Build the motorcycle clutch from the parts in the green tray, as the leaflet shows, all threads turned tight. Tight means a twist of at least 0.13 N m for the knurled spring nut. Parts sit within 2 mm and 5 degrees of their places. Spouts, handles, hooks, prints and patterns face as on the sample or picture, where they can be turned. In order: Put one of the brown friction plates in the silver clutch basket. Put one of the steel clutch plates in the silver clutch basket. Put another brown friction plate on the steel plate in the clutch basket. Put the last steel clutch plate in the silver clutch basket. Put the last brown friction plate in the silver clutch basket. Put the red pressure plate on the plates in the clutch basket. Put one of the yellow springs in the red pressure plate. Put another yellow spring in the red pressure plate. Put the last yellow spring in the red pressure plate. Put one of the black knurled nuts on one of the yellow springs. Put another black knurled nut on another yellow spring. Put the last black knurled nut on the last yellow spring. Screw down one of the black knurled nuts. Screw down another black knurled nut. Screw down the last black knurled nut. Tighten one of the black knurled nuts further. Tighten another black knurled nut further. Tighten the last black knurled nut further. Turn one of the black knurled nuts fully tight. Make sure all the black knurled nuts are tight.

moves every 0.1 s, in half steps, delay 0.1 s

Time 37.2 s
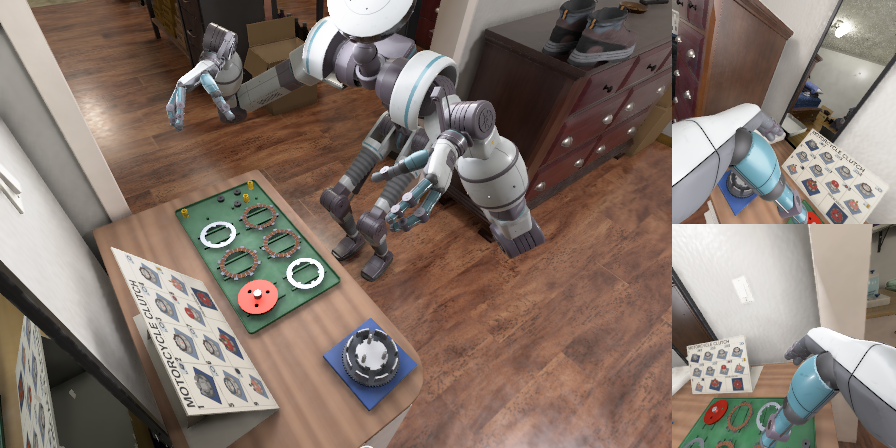C547 R413653486532567433412494452119t521486652i530630654m506630655e402710602 L532634391418554483486509599119t521513652i530370654m506370654e640702430

hold
R500496500 L500496500
R501486502e498482508 L501486502e501486502
R501472502e499464514 L501474502e502474504
R501460502e500452516 L501462502e502464504
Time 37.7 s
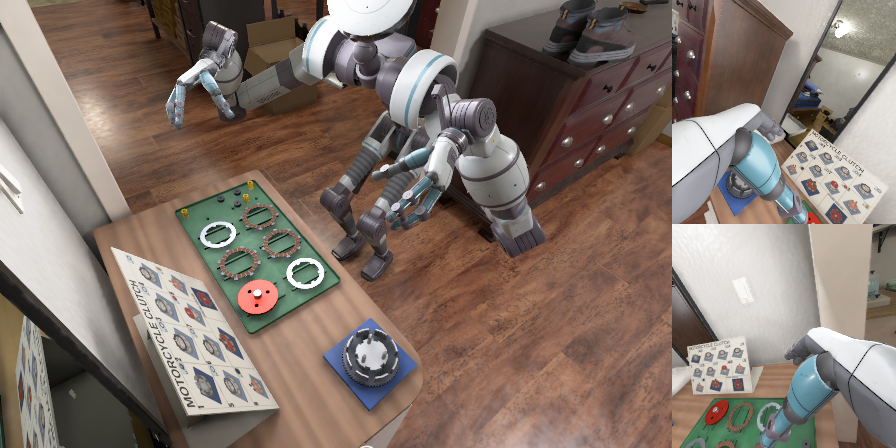C547 R413650486532567433412494452119t521486652i530630654m506630655e402709603 L532632391418554483486509599119t521513652i530370654m506370654e640700430

R501454502e500448512 L501454502e503454501
R500446500e495442507 L500446500500500500500e505444497
R500444500498500501500e494442506 L500444500e504444495
R500452500e498448505 L502450499e501452497
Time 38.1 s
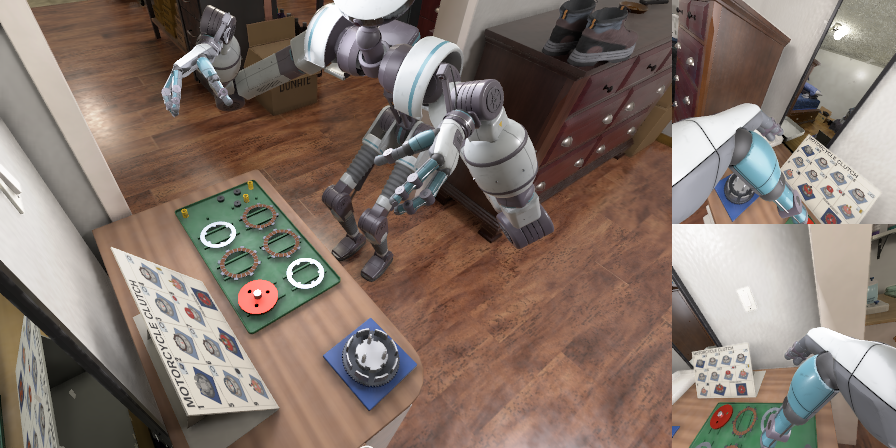C547 R414639486532567433412494452119t521486652i530630654m506630655e401697605 L533621392417554483486509599119t521513652i530370654m506370654e641690430

R500458500e500454504 L500456500e500458500
R499460498e502456504 L500460500e499462503
R500456500e500452504 L500456500e501458502
R500456500e500452504 L500454500498500501500e501456502
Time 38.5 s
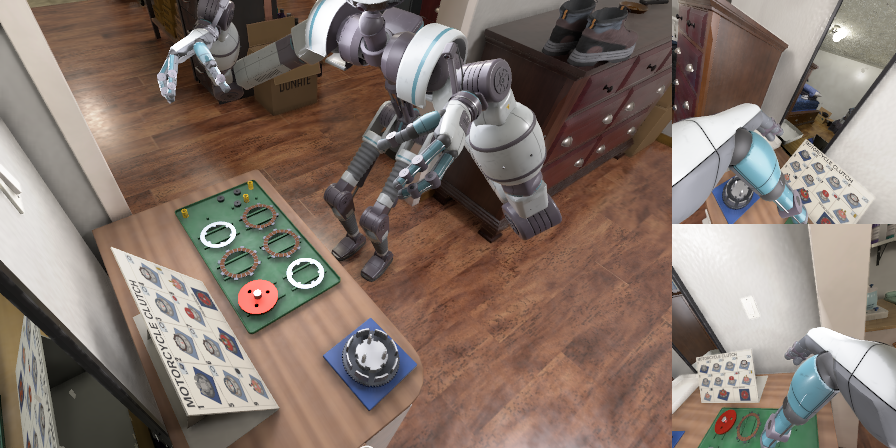C547 R414630486531567433412493452119t521486652i530630654m506630655e401687606 L533611392417554483486509599119t521513652i530370654m506370654e641680429

R500460500e502456504 L500458500e499462503
R500460500e502458504 L500462500e498464501
R500458500e500456504 L500462500e498462501
R500460500e501456506 L500462500e498460501
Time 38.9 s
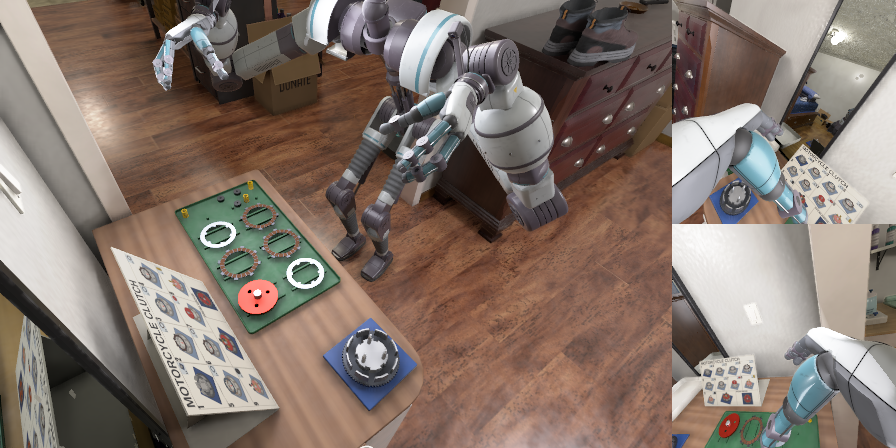C547 R414621486531567433412493452119t521486652i530630654m506630655e401677607 L533602392417553483486510599119t521513652i530370654m506370654e641671430

R500460500e503456505 L500460500e498460501
R498460501e503456505 L500458500e496460502
R498462501e504454507 L500460500e496462502
R500466500e505458509 L499466498e496466505
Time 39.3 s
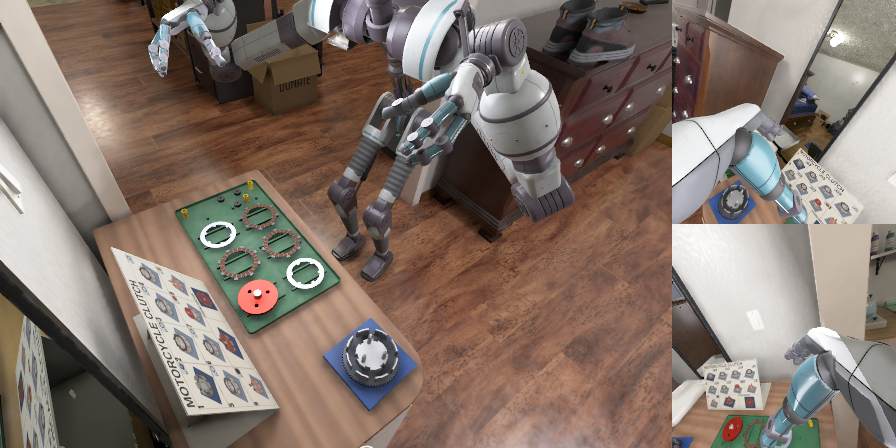C547 R414612486531567433412493452119t521486652i530630654m506630655e401667608 L533593392417553483486510599119t521513652i530370654m506370654e641663430

R500476500502500499500e509462513 L499476498502500499500e496474509
R499488498e510474515 L499488498e495486512
R499498498 L499498498e497498506
Le498502501
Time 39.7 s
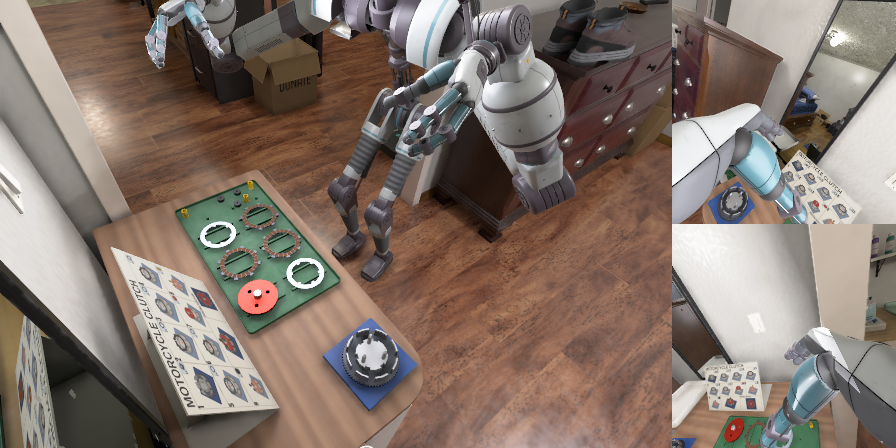C547 R413608486532567433413494452119t521486652i530630654m506630655e403660610 L532589391417554484486509599119t521513652i530370654m506370654e640657432

R500500500
L500496500
hold
L501498502
B500503500
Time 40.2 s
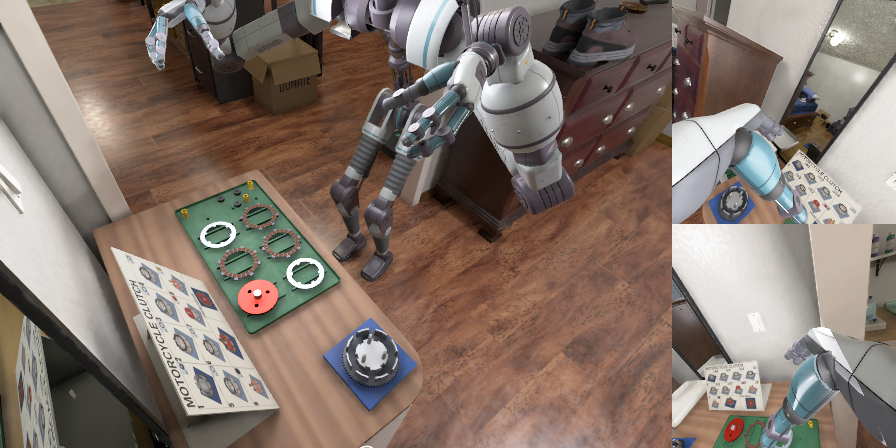C547 R413608486532567433412494452119t521486652i530630654m506630655e403660611 L532589391417554484486509599119t521513652i530370654m506370654e640658432

B500507501
B499512501
B499516501
B499520501
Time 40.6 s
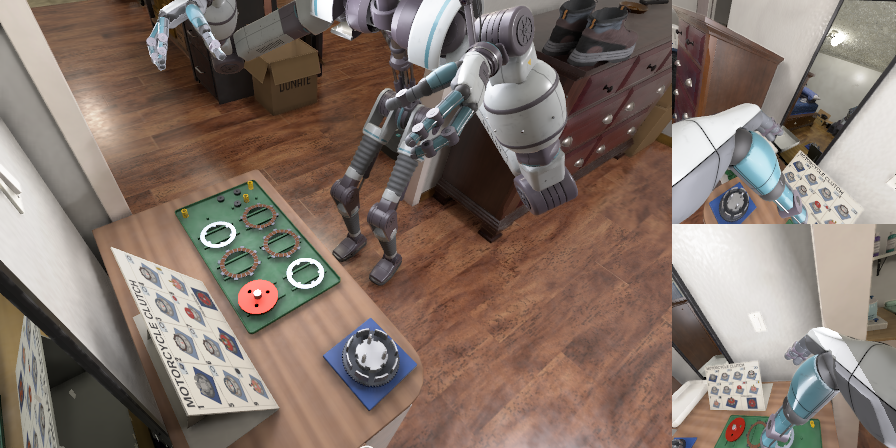C547 R415608484532567433413494452119t521486652i530630654m506630655e405660609 L534589390418554483486509599119t521513652i530370654m506370654e642658430

B499524502
B499527502
B499530502
B499533502
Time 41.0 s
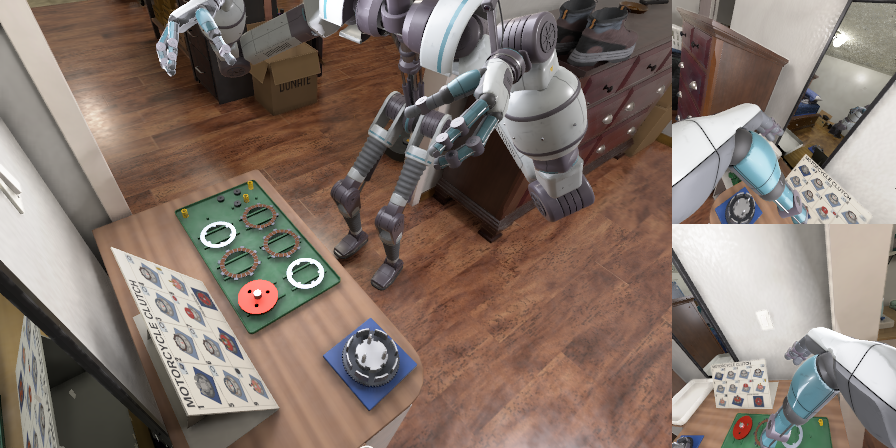C547 R423608477532567433413494451119t521486652i530630654m506630655e413660602 L543589383418554483485509599119t521513652i530370654m506370654e650658424

B498535503
B498536503
B498537503
B499538502
